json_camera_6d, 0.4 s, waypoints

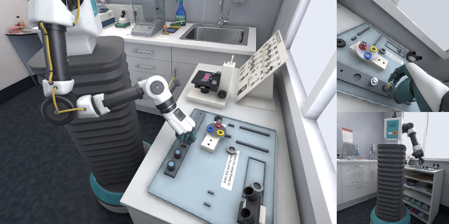R 58 98 648, 3 76 65, 82 36 -45, 14, tips 15 31 124, 24 61 125, 6 60 125, -10 40 60, -21 40 55. Base. Camera 1382, -3 -76 -65
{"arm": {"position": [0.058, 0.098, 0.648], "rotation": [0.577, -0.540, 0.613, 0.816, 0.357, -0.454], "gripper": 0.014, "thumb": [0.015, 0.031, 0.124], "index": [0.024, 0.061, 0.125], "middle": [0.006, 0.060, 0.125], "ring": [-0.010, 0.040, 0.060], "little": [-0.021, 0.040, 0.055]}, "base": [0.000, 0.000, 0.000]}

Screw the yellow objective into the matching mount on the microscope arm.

{"arm": {"position": [0.078, 0.080, 0.641], "rotation": [0.275, -0.628, 0.728, 0.961, 0.158, -0.226], "gripper": 0.000, "thumb": [0.015, 0.042, 0.121], "index": [0.023, 0.056, 0.124], "middle": [0.006, 0.054, 0.123], "ring": [-0.010, 0.041, 0.057], "little": [-0.021, 0.041, 0.052]}, "base": [0.000, 0.000, 0.000]}
